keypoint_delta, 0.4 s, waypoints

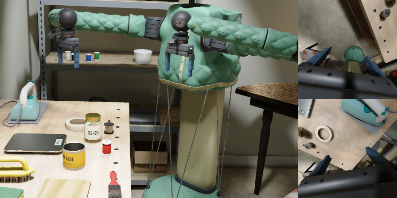R -357 435 1853, 0 100 0, -75 0 67, 110. L 144 407 1673, 0 100 0, -75 0 66, 110. Camera 1573, 1 31 95, 100 -4 0

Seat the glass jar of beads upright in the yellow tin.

L479504494
